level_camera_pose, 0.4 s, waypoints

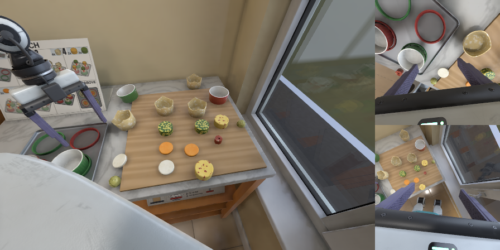R 163 -72 151, 14 94 31, 91 0 -42, 128. L -324 347 293, 13 99 -11, 61 0 79, 112. Head 25 48. Camera 464, 0 74 67, 100 0 0
R541482288514594531591500458128 L419587323513599489561500579112 E500500

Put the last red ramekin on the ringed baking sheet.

L440587355499600501564500577112 E499500
